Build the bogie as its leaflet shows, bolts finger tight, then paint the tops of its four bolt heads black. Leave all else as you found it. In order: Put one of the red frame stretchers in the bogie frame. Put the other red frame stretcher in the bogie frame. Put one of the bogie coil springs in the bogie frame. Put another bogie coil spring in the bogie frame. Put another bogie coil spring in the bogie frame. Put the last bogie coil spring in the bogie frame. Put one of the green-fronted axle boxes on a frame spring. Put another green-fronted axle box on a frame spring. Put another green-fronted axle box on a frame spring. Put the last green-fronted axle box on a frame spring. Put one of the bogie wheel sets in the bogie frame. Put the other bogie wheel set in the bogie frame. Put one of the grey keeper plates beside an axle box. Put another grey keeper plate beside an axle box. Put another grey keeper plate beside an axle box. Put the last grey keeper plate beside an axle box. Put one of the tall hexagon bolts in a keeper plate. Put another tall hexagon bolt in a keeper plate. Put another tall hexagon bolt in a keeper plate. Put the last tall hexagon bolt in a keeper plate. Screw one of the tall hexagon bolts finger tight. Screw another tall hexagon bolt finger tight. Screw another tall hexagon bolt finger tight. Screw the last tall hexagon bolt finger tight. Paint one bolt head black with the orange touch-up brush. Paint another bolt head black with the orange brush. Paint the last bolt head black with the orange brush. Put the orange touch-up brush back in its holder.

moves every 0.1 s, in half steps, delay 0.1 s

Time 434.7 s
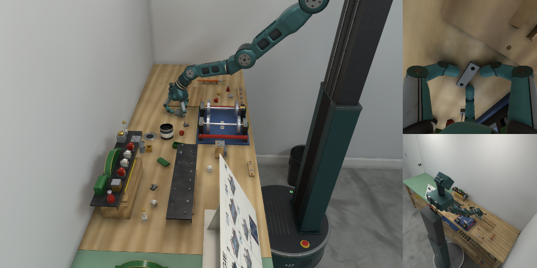C536 R475715595500600500600500492041t500470636i525514636m475515636e550631576

Rt500503500i498499500m502499500
Rt500506500i496498500m504498500
hold
Ri496498501m504498501
Rt500502501i496498501m504498501
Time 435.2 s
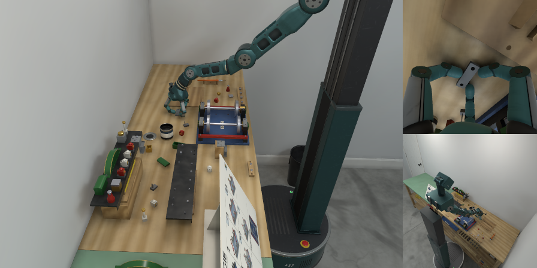C536 R475715595500600500600500492033t500476636i521512636m478513636e550631576

Rt500502501i496498501m504498501
Rt500503500i496498500m504498500
Rt500504500i496497500m504498500
R502504500t500499500i500500499m504497500
Ri501500500m502499500
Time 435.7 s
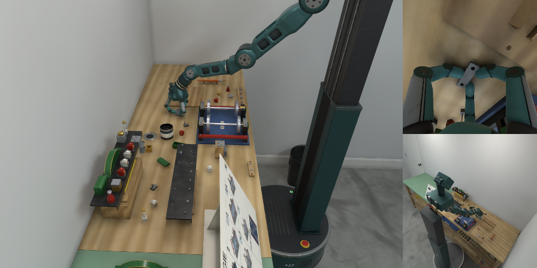C536 R475715595499600500600501492024t500478637i517510637m483510637e550631576

Rt500502498i497498498m502499498
Rt500505498i494497497m504498497
Rt500505498i493496497m505497497
Rt500505498
Ri496497498
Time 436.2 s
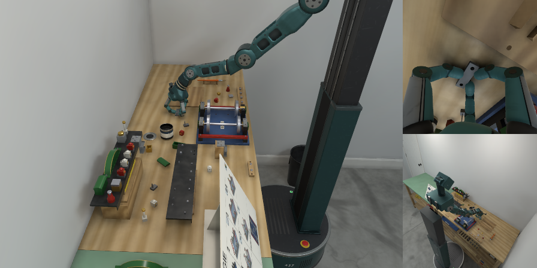C536 R475715595500600500600500492021t500478636i515508636m485509635e550631576

Rm503498498
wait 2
R500496500
R500488500
R500480500
R502474500
R504454496
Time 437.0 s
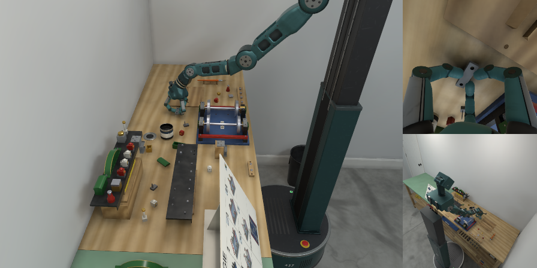C536 R475713595500600500600500492021t500478636i514508636m485509635e552632576

R508432490500498500500i497497497m502497498
R521416469500494500500i497497497m502497498
R540416448500492500500i497497497m502497498
R557430428500488498500i497497497m502497498
R567450415500484498500i497497497m502497498
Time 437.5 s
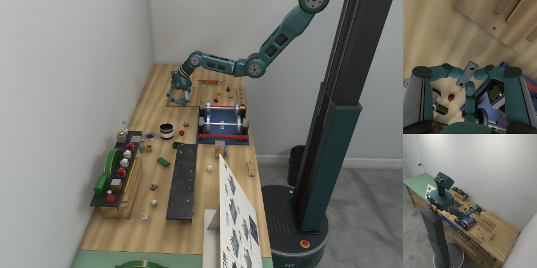C536 R482693585499600501600501498021t500478636i514508635m485509635e564642569

R572470409500480498500i497497497m502497498
R572482405500478498500i497497498m502497499
R562488401500476498500i498497498m502497499
R550490396498474498500i498497497m502496498
R532490389498470498500i498497497m501496498
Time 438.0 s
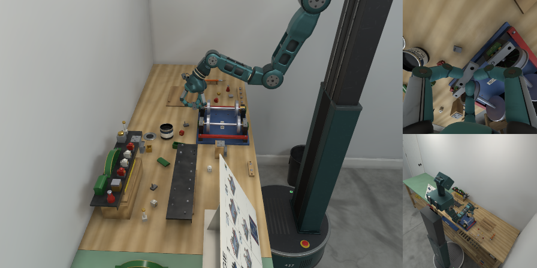C536 R498688561500600501599500517020t500478636i514508635m485508636e579649561

R519492383498468500500i498496498m501496498
R515492379500466500500i498496498m501496498
R521492383500468498500i498496498m501496498
R527490385498468498500i498496498m501496498
R536490387498468500500i498496498m501496498
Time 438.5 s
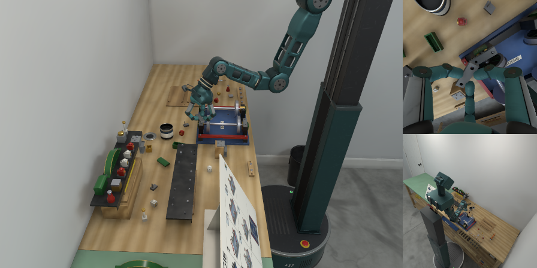C536 R504686531500600501590499544020t500478636i514508635m485508636e580649554

R542490388498466500500i498496498m501496498
R548492390498466500500i498496498m501496498
R554492394498468500500t500506497i498496498m501496498
R560492398500468500500i498496498m501496498
R566492401500468498500i498496498m501496498
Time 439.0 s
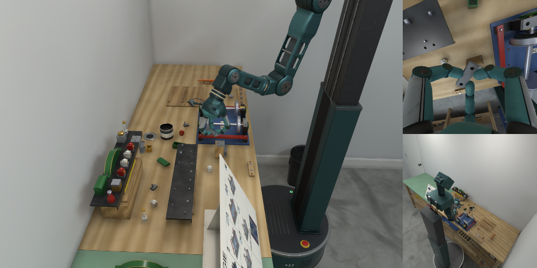C536 R516684503499600501573500568020t500478636i514508635m485508636e583649547

R572492405498468498500i499496498m501496498
R579492411498468498500i499496498m501496498
R583492415498466500500i499496498m501496498
R587490421498466500500i499496498m501496498
R591490424498468498500i499496498m501496498
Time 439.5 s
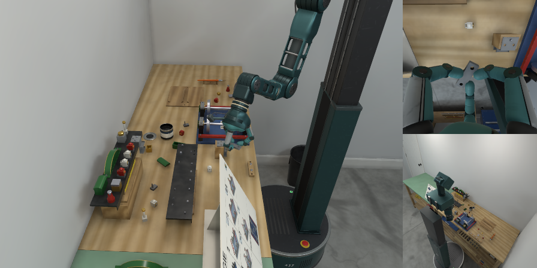C536 R534682482499600501552500585020t500478636i514508635m485508636e586648542

R595492430500468498500i499496498m501496498
R599492434500468498500i499496498m501496498
R604490442500468500500i499496499m501496499
R606490448498468500500i499496499m501496499
R610490456498466498500i499496498m501496498
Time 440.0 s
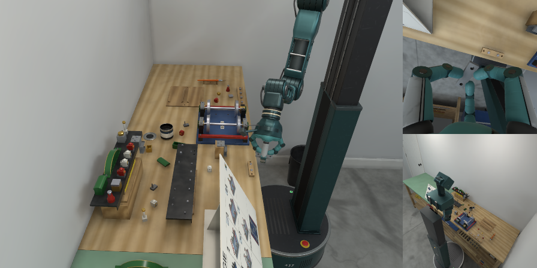C536 R562679464499600501524500597020t500478636i514508636m485508636e593648535

R609490464500468498500i499496498m501496498
R589490472500474498500i499496498m501496498
R563492481500482498500i499496498m501496498
R532496493i499496498m501496498
R510498498i499496498m501496498
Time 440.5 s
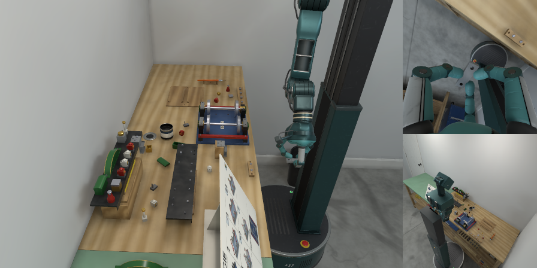C536 R582678457500600501504499600020t500478636i514508636m485508636e598648533

Ri499496498m501496498
Ri499496498m501496498
Ri499496498m501496498
Ri499496498m501496498 B500500497
Ri499496498m501496498 B499500491
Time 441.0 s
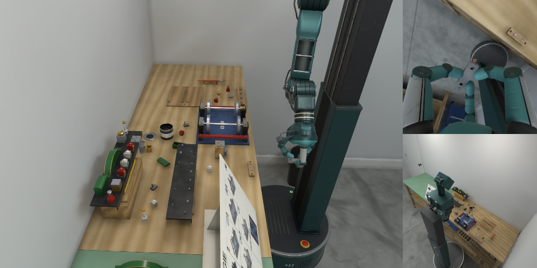C536 R582678457500600501504499600020t500478636i514508636m485508636e597648533

Ri499496498m501496498 B499500482
Ri499496498m501496498 B498500475
R498500502i499496498m501496498 B498500468
Ri499496498m501496498 B497500461
Ri499496498m501496498 B497500455
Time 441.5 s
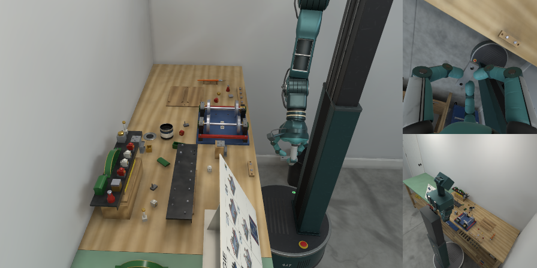C536 R575678461500600501512499599020t500478636i514508636m485508636e597648534

Ri499496498m501496498 B496500449
Ri499496498m501496498 B496500443
Ri499496498m501496498 B495500437
Ri499496498m501496498 B495500432
Ri499496498m501496498 B494500428
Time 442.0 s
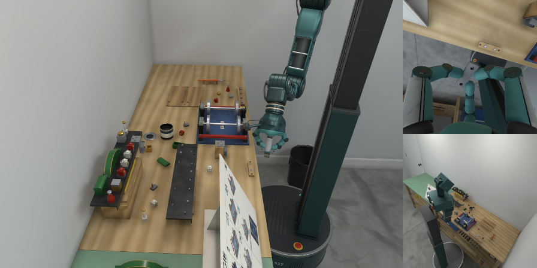C536 R559678472501600500531499595020t500478636i514508636m485508636e594648540

R501498502i499496498m501496498 B494500423
Ri499496498m501496498 B494500420
Ri499496498m501496498 B494500416
R498500501i499496498m501496498 B494501414
Ri499496498m501496498 B494501411
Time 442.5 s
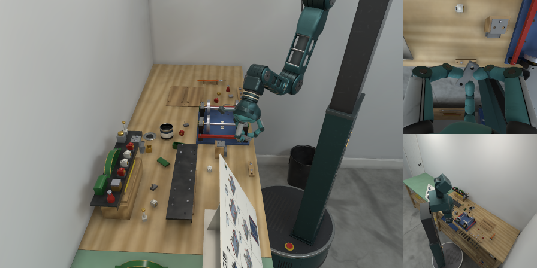C536 R540678494501600500556499583020t500478636i514508636m485508636e593648548

Ri499496498m501496498 B494501410
Ri499496498m501496498 B493501410
Ri499496498m501496498 B493501409
Ri499496498m501496498 B493501410
Ri500496498m501496498 B493501410
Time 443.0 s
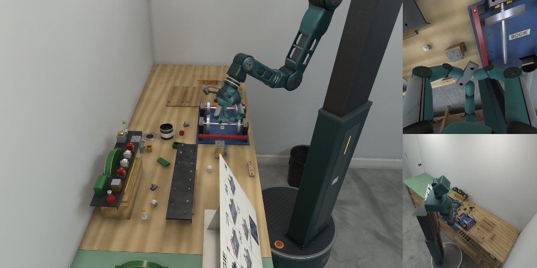C536 R526678526501600500581499558020t500478636i514508636m485508636e595648560

Ri500496498m501496498 B493501413
Ri499496499m501496498 B494501415
Ri499496499m501496498 B494501418
Ri499496499m501496498 B495501421
Ri499496498m501496498 B495501425
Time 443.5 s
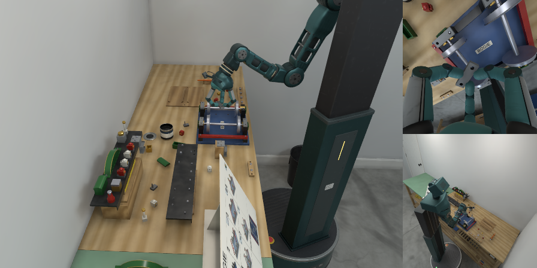C536 R524678556501600500595499532020t500478636i514508636m485508636e600648568

Ri499496498m501496498 B495501430
Ri499496498m501496498 B495500434
R500500498i499496498m501496498 B495500440
Ri499496498m501496498 B496500446
Ri500496498m501496498 B497500452
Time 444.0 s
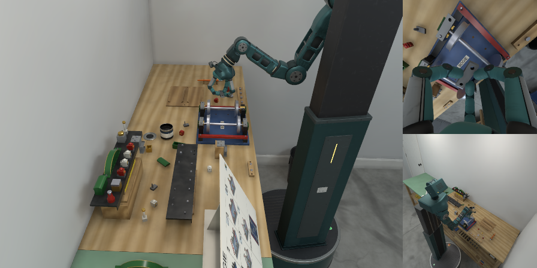C536 R529678578501600500600499509020t500478636i514508636m485508636e605648573

Ri500496498m501496498 B497500457
Ri499496498m501496498 B497500463
Rt500506496i499496499m501496498 B498500470
R500498498i499496499m501496498 B499500478
Ri499496499m501496498 B499500486
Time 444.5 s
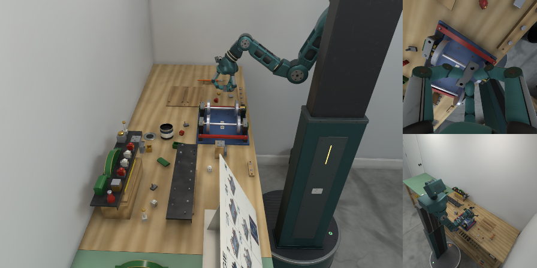C536 R533678590501600500600499497020t500478636i515508636m485508636e608648575

R498500498t500505498i496498497m504498497 B499500493
B504500498
B515500500
B529500500
B542500500
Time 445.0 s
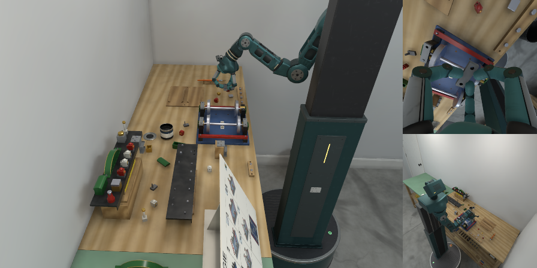C536 R533678593501600500600499496020t500478636i514508635m486508635e609648577

B552500499
B560500499
B565500499
B567500500
B566500500
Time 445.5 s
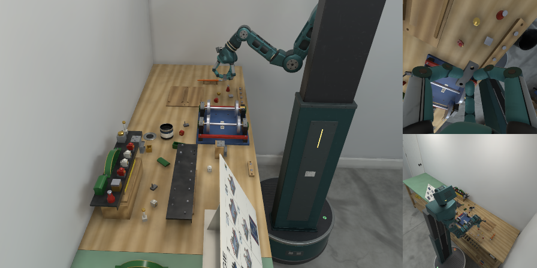C536 R535678626501600500600499496020t500478636i514508635m486508635e610648610

B561500500
B554500500
B543500500
B531500500
B517500500
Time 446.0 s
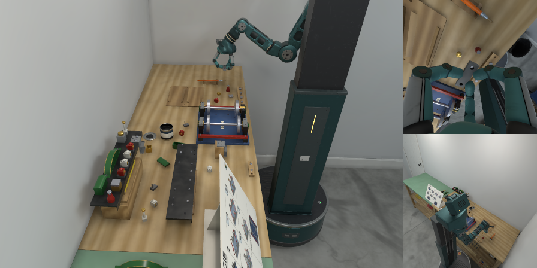C536 R536678651501600499600499496020t500478636i514508635m486508635e611648633

hold
hold
hold
hold
hold
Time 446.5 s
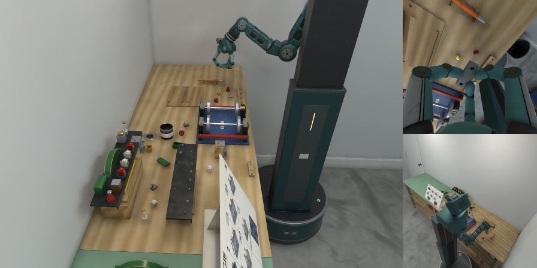C536 R536678652501600500600499496020t500478636i514508635m486508635e612648637

hold
hold
hold
hold
E507500
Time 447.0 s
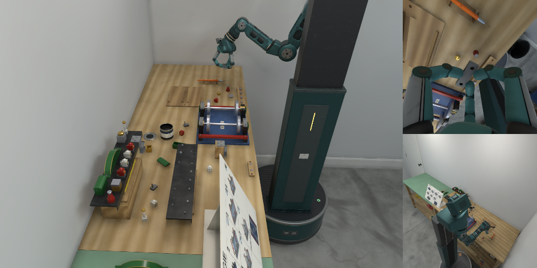C536 R536678653501600500600499496020t500478636i514508635m486508635e612648637

E525500
E554500
E587500
E618500
E642500
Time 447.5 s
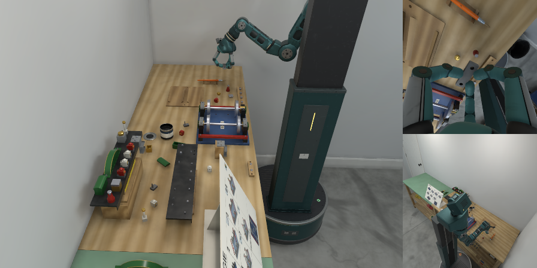C536 R536678653501600500600499496020t500478636i514508635m486508635e612648637

E659500
E667500
E665500
E652500
E631500
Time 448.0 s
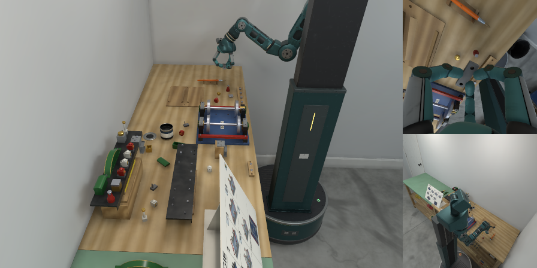C536 R536678653501600500600499496020t500478636i514508635m486508635e612648637

E602500
E567500
hold
hold
hold
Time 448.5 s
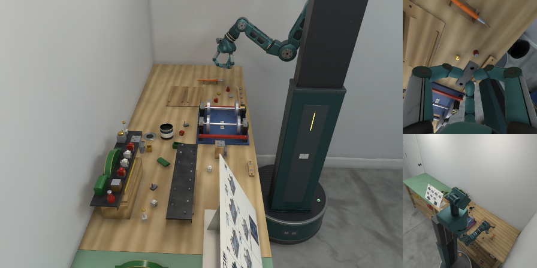C536 R536678653501600500600499496020t500478636i514508635m486508635e612648637

hold
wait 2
R500500496500498500500
R496504480500490500500
R493510461500478500500
R489518429500464500500
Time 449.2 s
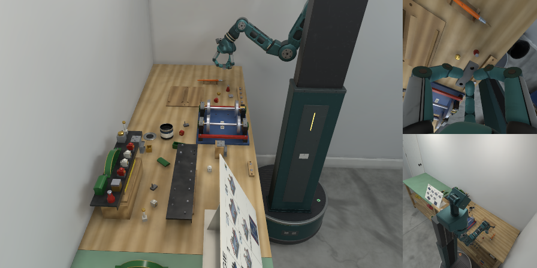C536 R536678652501600500600499498020t500478636i514508635m486508635e612648637

R489522405500452500500
R491524392500444502500
R495526392498444502500
R493526392498444500500
R491526392498444500500
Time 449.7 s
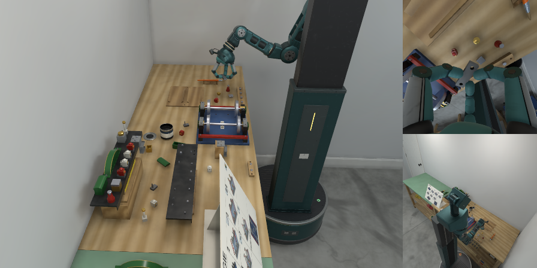C536 R534684626500600500590500543020t500478636i514508635m486508635e611648631

R489524391498444500500
R489528395498448500500
R489540407498454500500
R493552424498464502500
R497556456498478502500
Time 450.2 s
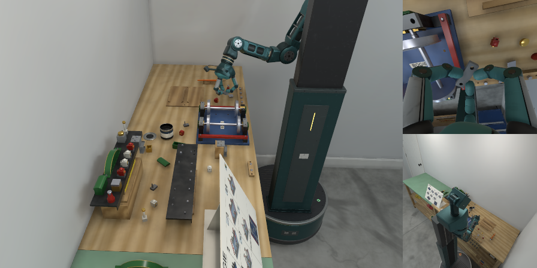C536 R531693600501600500562499578020t500478636i514508635m486508635e605645624

R500550484
R500530502
R500512504
hold
hold
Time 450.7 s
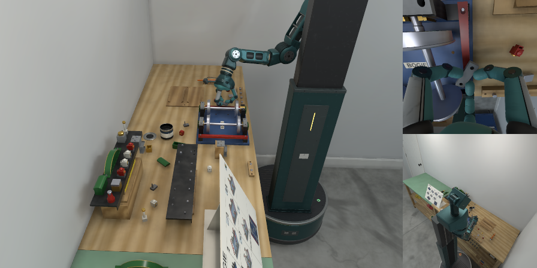C536 R530702597500600500557500582020t500478636i514508635m486508635e605645624

R498500500507500495500
R498502500513500492500
R498508500511500495500
R500518502
R500518502
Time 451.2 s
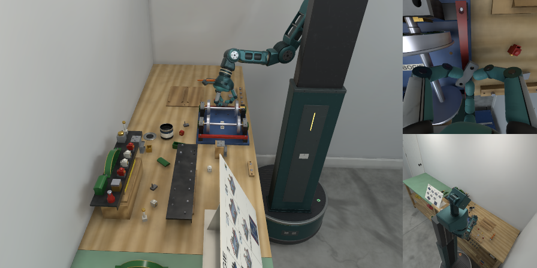C536 R530702597503600506557493582020t500478636i514508635m486508635e603644622

R500510500
R500504500t500504498i499499498m501500498
Rt500500499i504502500m496502500
Rt500498500i507504501m493504501
Rt500498500i507504502m493504502
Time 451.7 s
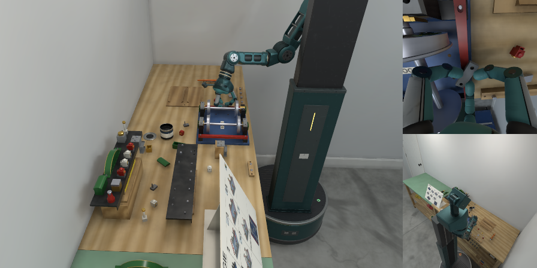C536 R530705597503600506557493582021t500477636i515509635m485509635e603644622

Rt500498500
hold
hold
R500498500t500498501
R500492500
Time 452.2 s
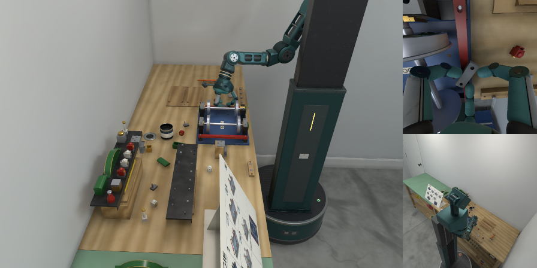C536 R530705597503600506557493582033t500475636i521512637m478512637e603644622

R500484500
R500478500t500501500
R500478500500494500500t500499500i503501500m498501500
R502482502498470498500t500493500i507504501m493504501
R505488505496444498500t500490506i512507509m488507509
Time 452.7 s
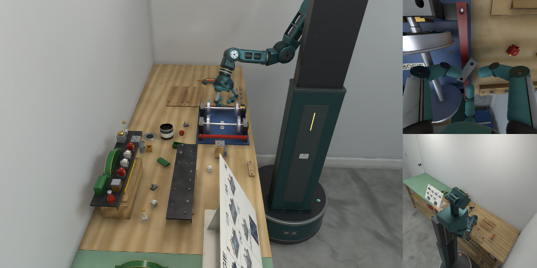C536 R530701597503600506554493584036t500473637i523513637m477513637e603644622

R505490507494430499500t500486514i511506513m488507513
R505490505494428501500t500484514i515509513m485509513
R505490505494428501500t500488508m489506507
R505492505496426498500i507504503
R505492507496426498500
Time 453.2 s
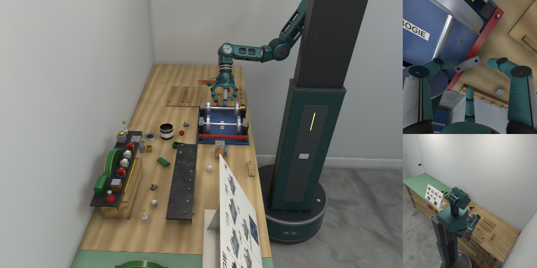C536 R531698598500600503496497600079t500453652i542524652m458524652e597641624

R503490506496430498500t500498500
R502494504496456498500t500498500
hold
R502500500500498500500
hold
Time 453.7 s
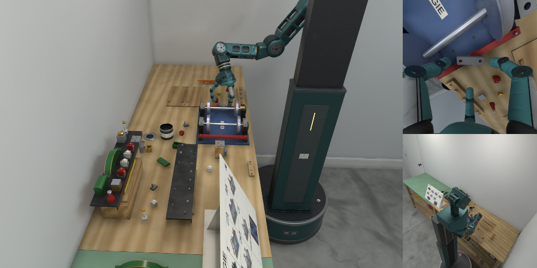C536 R532697599500600500458500591083t500450652i543525652m457525652e590637624

hold
hold
R498510502
R498520504
R498524502
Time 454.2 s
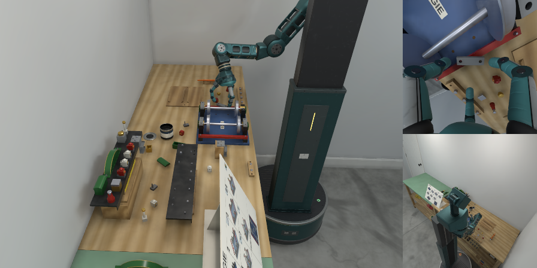C536 R532698599500600500458500591083t500450652i543525652m457525652e590637624

R498522500
R500518500
R500514500
R500508500
hold
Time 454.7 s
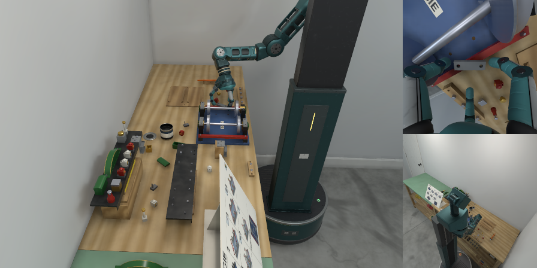C536 R532703599500600500458500591083t500450652i543525652m457525652e589636624

hold
Rt500503500i498499500m502499500
Rt500508497i493496496m507496497
Rt500512492i490494492m510494492
Rt500510491i491495492m507496494
Rt500503502i496498502m508496495
Rt500504504i493496503m508495496
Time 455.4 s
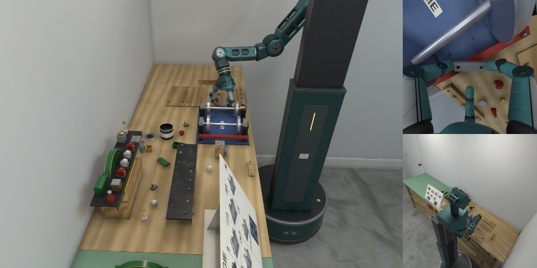C536 R532703599500600500458500591064t500459646i536521646m466520646e589636624

Rm507496498
Rt500506498i492495498m505497497
hold
hold
hold
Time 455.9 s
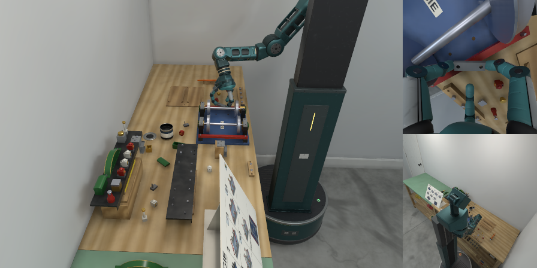C536 R532703599500600500458500591057t500459649i535520649m475515641e589636624

R500492500
R500484500
R500480500
R502476500
R500456500
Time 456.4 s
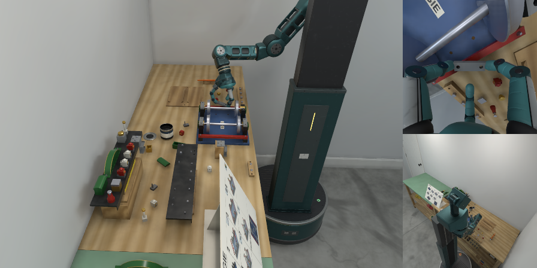C536 R532700599500600500458500591056t500459649i535520649m475514641e589636624

R504434498500504500500
R518422486500524500500
R541426471500546498500
R561448456500564498500
R570472449500576500500
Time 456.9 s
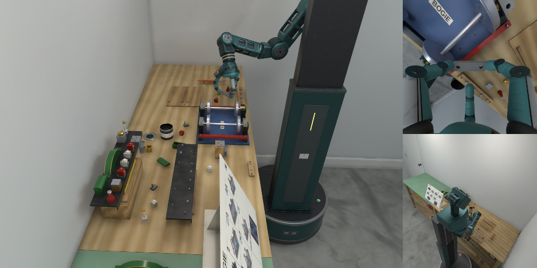C536 R537684596500600500478500598056t500459649i535520649m475514641e595640623

R574492445500582500500
R574500445498580500500
R568518448498574500500
R557534457498564498500
R535546474500538498500
